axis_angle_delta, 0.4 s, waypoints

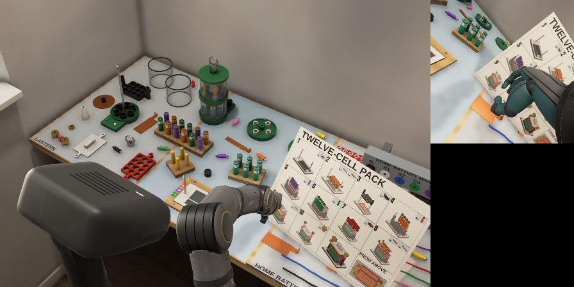R 542 46 927, 0 0 -100, 96 -29 0, 12, tips 14 22 91, 14 56 92, 5 37 62. Base. Camera -320 -98 2029, 68 24 -69, 34 -94 0

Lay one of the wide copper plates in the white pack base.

position: -0.8 -3.3 -5.8; rotation: -0.16 0.06 -0.99 0.5; gripper: 3.0; thumb: -0.1 -1.2 0.0; index: -0.1 1.2 -0.1; middle: 0.0 0.0 0.0
base: 0.0 0.0 0.0
